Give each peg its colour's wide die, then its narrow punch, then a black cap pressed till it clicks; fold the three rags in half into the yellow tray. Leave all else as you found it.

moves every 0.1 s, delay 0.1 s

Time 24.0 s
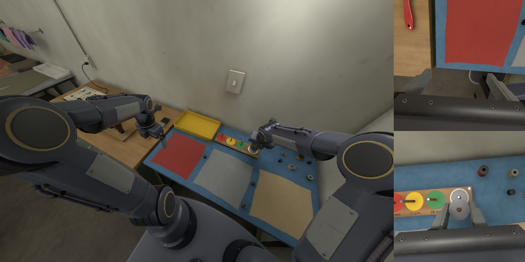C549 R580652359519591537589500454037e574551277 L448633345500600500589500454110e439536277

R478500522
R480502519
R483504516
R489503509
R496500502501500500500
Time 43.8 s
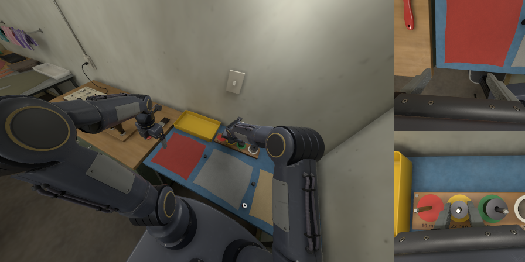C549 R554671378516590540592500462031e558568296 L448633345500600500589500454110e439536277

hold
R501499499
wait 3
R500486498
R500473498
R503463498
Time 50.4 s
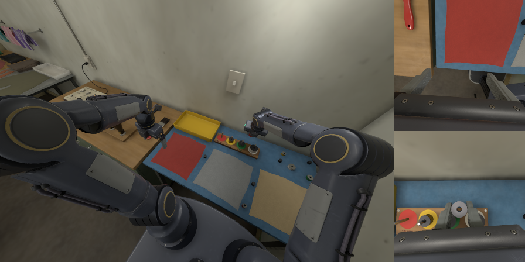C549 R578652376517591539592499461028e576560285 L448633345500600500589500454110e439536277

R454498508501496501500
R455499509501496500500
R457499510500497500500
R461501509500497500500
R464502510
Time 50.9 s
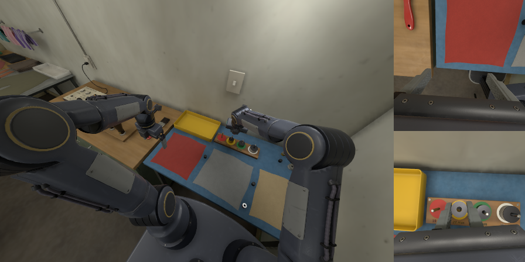C549 R553652382514591540594500467028e562562291 L448633345500600500589500454110e439536277

R466503510501498500500
R471504509500498500500
R483502504
R494500500
R500498499
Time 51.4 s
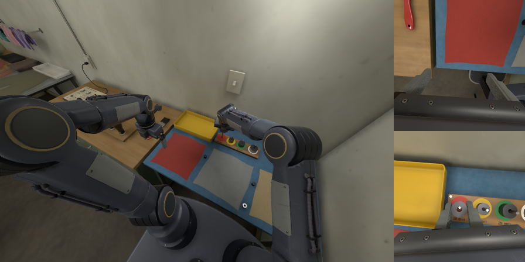C549 R541654385513591540595500469028e555566295 L448633345500600500589500454110e440536277

hold
hold
R501501499
R501504499
R501505498
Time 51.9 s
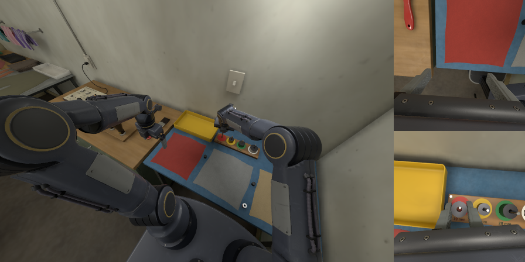C549 R541655386513591540595500470028e555567295 L448633345500600500589500454110e439536277

R501505498
R500505498
R500505499
R500505499
R501504499
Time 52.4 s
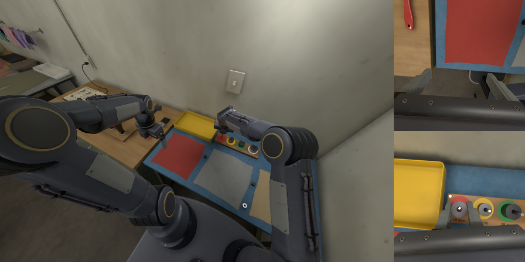C549 R541658385513591540595500469028e554568296 L448633345500600500589500454110e439536277

R501505498
R500504498
R500505499
R500504499
R501505499
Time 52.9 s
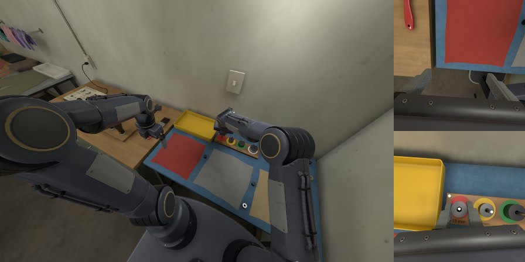C549 R541661385513591540595500469028e554569297 L448633345500600500589500454110e439536277

R500505499
R500505499
R500504498
R501504498
R501504499
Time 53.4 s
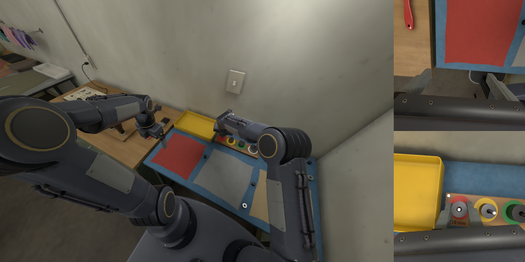C549 R541665385513591540595500470028e553571298 L448633345500600500589500454110e439536277

R501505499
R500505499
R500505499
R500504499
R500504498
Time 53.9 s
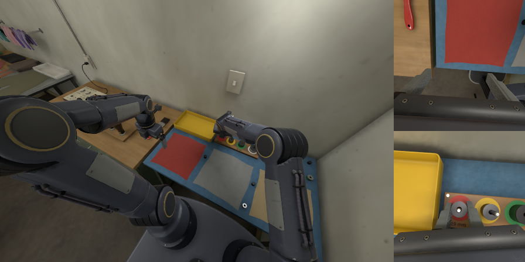C549 R541668386513591540595500469028e553572299 L448633345500600500589500454110e439536277

R501505498
R500505499
R500504499
R500504499
R500504498
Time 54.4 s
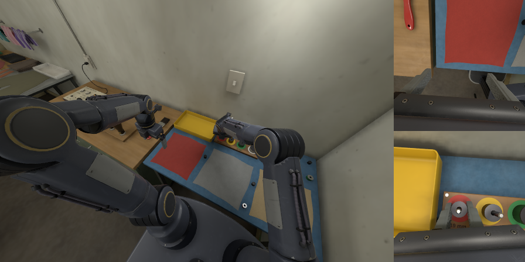C549 R541671385513591540595500470028e552574300 L448633345500600500589500454110e439536277

hold
hold
R501500499500499500510
hold
hold
hold
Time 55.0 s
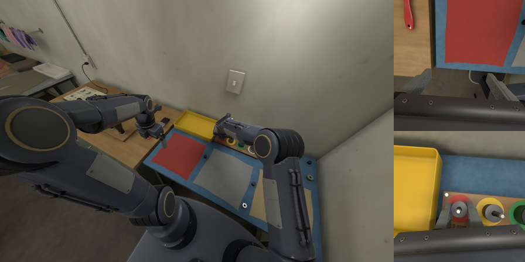C549 R541671386513591540596500470028e553574300 L448633345500600500589500454110e440536277

hold
R500499499
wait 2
R500486498500501500500
R500473498e507488492
R502464496
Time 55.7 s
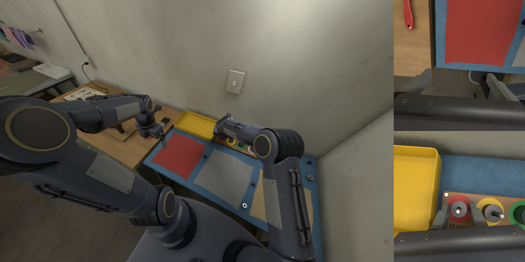C549 R541668385513591540595500470038e554571298 L448633345500600500589500454110e439536277

R507465492500501500514
R513470489
R518481485500501500500
R525490483500502500500
R529497481500504500500
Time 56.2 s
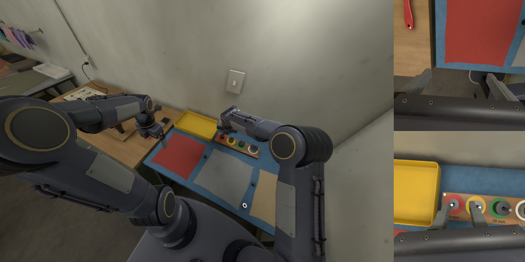C549 R546654381514591540595500468043e560562291 L448633345500600500589500454110e439536277

R534499478500504500500
R537500476500504500500
R543500475500504500500
R543500474500504500500
R546500473500504500500
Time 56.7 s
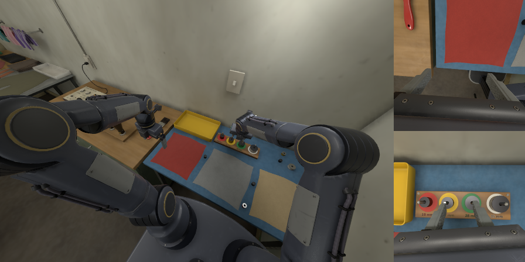C549 R563654371516591539593500462052e567556284 L448633345500600500589500454110e439536277

R546500473500504500500
R547500473500505500500
R545500474500505500500
R544501475500505500500
R543502476500505500500
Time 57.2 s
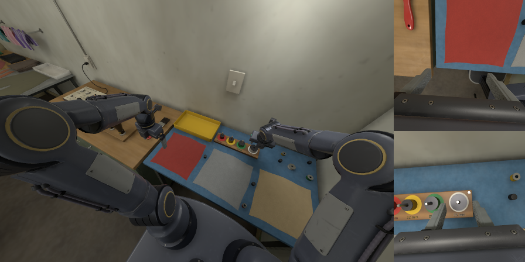C549 R589654356519591538589500454052e580550273 L448633345500600500589500454110e439536277

R542503476500506500500
R541505477500507500500
R540507478500507500500
R538508479500506500500
R535508480500506500500e518504492
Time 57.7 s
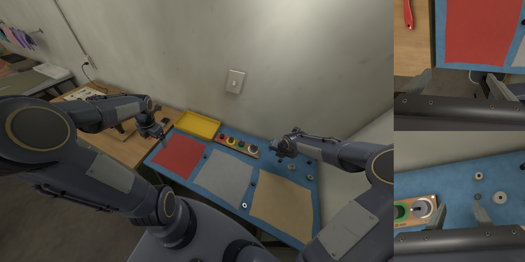C549 R611657345523591536583500445052e588550267 L448633345500600500589500454110e439536277

R534510481500505500500
R531512483500504500500
R529514484
R527516486
R523516488
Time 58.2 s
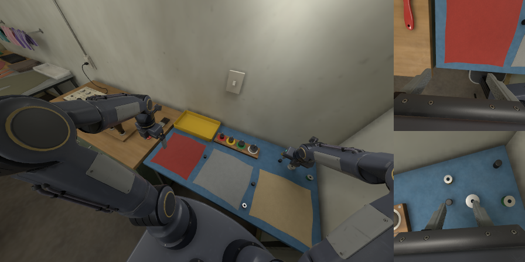C549 R628664336525591534579501439052e597554265 L448633345500600500589500454110e439536277

R513510492
R504503496
hold
hold
R500505502
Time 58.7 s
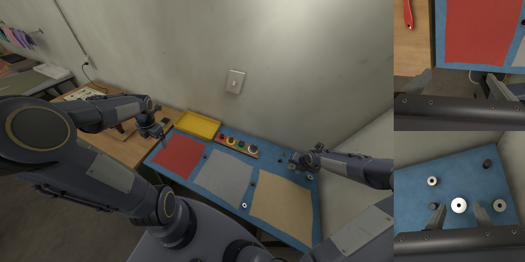C549 R633667334525591534579500439052e599556265 L448633345500600500589500454110e439536277

R501510504
R501512503
R501511501
R500512500
R499511500
